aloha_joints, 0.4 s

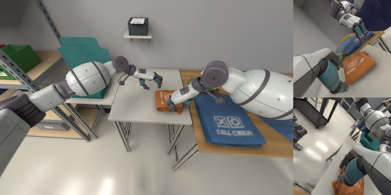R joints 82 61 -61 124 83 -69 -35, 572 -177 102, 15 -15 -98, 2 99 -15, 21, tips 21 37 153, 30 79 154, 6 79 154. L joints 89 36 -70 91 108 -46 -60, 751 -42 98, 16 -37 -92, 5 93 -37, 56, tips 22 -20 153, 30 -96 154, 6 -96 154. Torso joints 432. Base. Head 0 48. Camera 216 0 584, 67 0 -74, 0 -100 0
[1.559, 0.632, -1.214, 1.596, 1.882, -0.805, -1.044, 0.47, 0.022, -0.020, 0.153, 0.030, -0.096, 0.154, 0.006, -0.096, 0.154, 1.435, 1.057, -1.064, 2.164, 1.452, -1.202, -0.617, 0.18, 0.021, 0.037, 0.153, 0.030, 0.079, 0.154, 0.006, 0.079, 0.154, 0.432, 0.000, 0.000, 0.000, 0.000, 0.839]

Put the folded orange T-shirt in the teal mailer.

[1.559, 0.632, -1.213, 1.596, 1.882, -0.805, -1.045, 0.47, 0.021, -0.021, 0.153, 0.030, -0.096, 0.154, 0.006, -0.097, 0.154, 1.467, 0.972, -1.091, 2.164, 1.349, -1.258, -0.532, 0.24, 0.021, 0.033, 0.153, 0.030, 0.082, 0.154, 0.006, 0.082, 0.154, 0.432, 0.000, 0.000, 0.000, 0.000, 0.839]
